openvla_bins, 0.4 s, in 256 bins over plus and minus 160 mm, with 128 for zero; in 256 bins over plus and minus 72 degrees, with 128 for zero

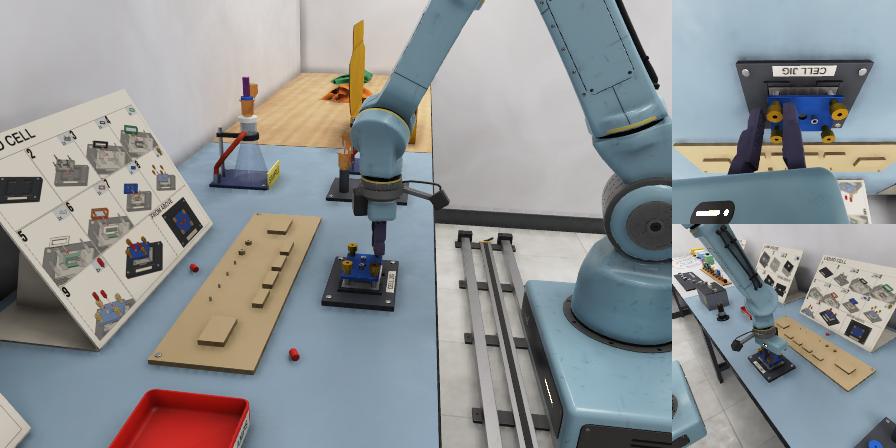R 70 35 916, 0 92 39, 7 39 -92, 21. Base. Camera 459, 1 -92 -40

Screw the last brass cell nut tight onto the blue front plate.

129 128 128 128 116 123 73 128 128 128
